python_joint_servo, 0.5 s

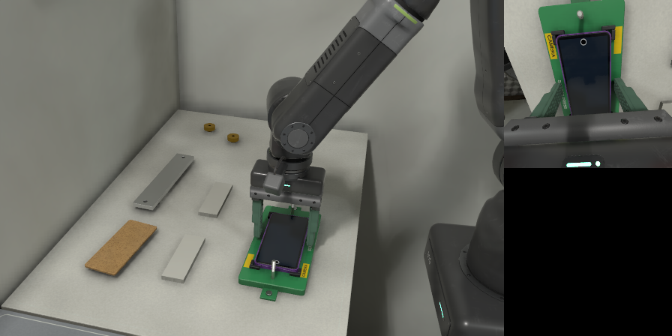R joints -8 34 112 0 35 103, 427 -16 34, 0 0 -100, 100 -10 0, 77. Torso joints 467. Camera 401 703 566, 10 -86 -50, -99 -13 3
arm.servo_j([-0.133, 0.590, 1.948, 0.000, 0.605, 1.800])
arm.gripper.move(0.077)
torso.move(0.467)

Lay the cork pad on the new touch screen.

arm.servo_j([-0.146, 0.581, 1.734, 0.000, 0.827, 1.849])
arm.gripper.move(0.074)
